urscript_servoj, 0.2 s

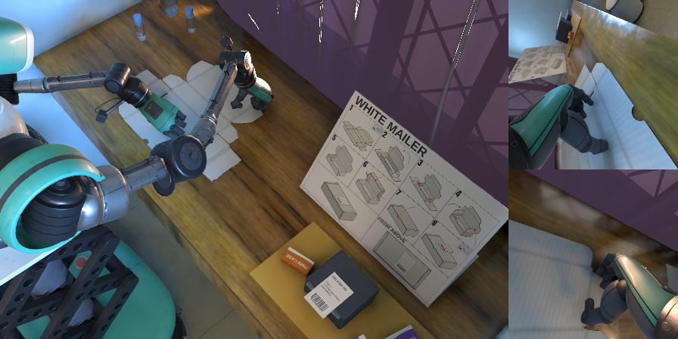R joints 68 4 -48 44 26 -79 54, 659 -84 9, -27 13 -95, 87 -39 -30, 31, tips 16 16 107, 16 81 108, 6 44 74, -10 40 66, -21 39 60. L joints 32 30 -46 112 47 -60 -52, 454 -6 16, 44 -4 -90, 5 100 -1, 50, tips 13 -1 124, 14 -88 126, 6 -44 74, -10 -40 66, -22 -39 59. Torso joints 210. Base. Camera -26 -786 1185, 39 39 -84, 70 -71 0
servoj([1.1951, 0.0672, -0.8345, 0.7691, 0.4554, -1.3729, 0.9359]) # right
rq_move(173) # right
set_thumb([0.016, 0.016, 0.107]) # right
set_index([0.016, 0.081, 0.108]) # right
set_middle([0.006, 0.044, 0.074]) # right
set_ring([-0.010, 0.040, 0.066]) # right
set_little([-0.021, 0.039, 0.060]) # right
servoj([0.5519, 0.5163, -0.7956, 1.9524, 0.8198, -1.0495, -0.9012]) # left
rq_move(122) # left
set_thumb([0.013, -0.001, 0.124]) # left
set_index([0.014, -0.088, 0.126]) # left
set_middle([0.006, -0.044, 0.074]) # left
set_ring([-0.010, -0.040, 0.066]) # left
set_little([-0.022, -0.039, 0.059]) # left
set_torso([0.210])
set_base([0.000, 0.000, 0.0000])

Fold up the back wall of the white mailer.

servoj([1.1732, 0.0804, -0.8354, 0.8228, 0.4534, -1.4029, 0.9536]) # right
rq_move(206) # right
set_index([0.016, 0.077, 0.107]) # right
set_little([-0.022, 0.039, 0.060]) # right
servoj([0.5486, 0.5047, -0.8074, 1.8926, 0.8292, -1.0234, -0.9331]) # left
rq_move(163) # left
set_thumb([0.016, -0.014, 0.124]) # left
set_index([0.016, -0.082, 0.126]) # left
set_middle([0.006, -0.044, 0.071]) # left
set_ring([-0.010, -0.040, 0.063]) # left
set_little([-0.021, -0.039, 0.057]) # left
set_torso([0.209])
set_base([0.000, 0.000, -0.0003])
